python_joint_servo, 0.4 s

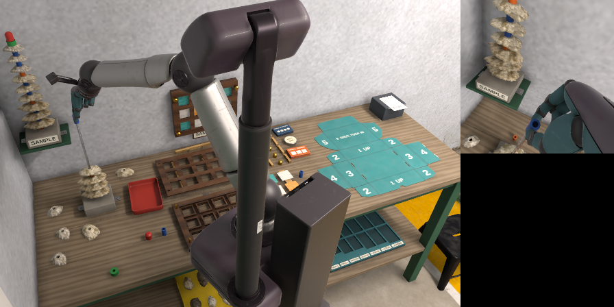R joints -12 33 5 74 -20 34 54, 704 177 401, 11 29 -95, 94 -34 0, 2, tips 16 37 123, 16 61 125, 7 45 63, -10 43 56, -22 42 51. Torso joints 811. Base. Camera -425 540 1152, 57 -52 -64, -67 -74 1
arm.servo_j([-0.216, 0.584, 0.085, 1.290, -0.349, 0.594, 0.948])
arm.gripper.move(0.002)
arm.move_thumb(0.016, 0.037, 0.123)
arm.move_index(0.016, 0.061, 0.125)
arm.move_middle(0.007, 0.045, 0.063)
arm.move_ring(-0.010, 0.043, 0.056)
arm.move_little(-0.022, 0.042, 0.051)
torso.move(0.811)
base.move(0.000, 0.000, 0.000)

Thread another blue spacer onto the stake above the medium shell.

arm.servo_j([-0.268, 0.707, 0.003, 1.406, -0.429, 0.360, 1.075])
arm.gripper.move(0.000)
arm.move_thumb(0.017, 0.047, 0.120)
arm.move_index(0.017, 0.049, 0.120)
arm.move_middle(0.007, 0.045, 0.062)
arm.move_ring(-0.011, 0.042, 0.056)
arm.move_little(-0.021, 0.041, 0.051)
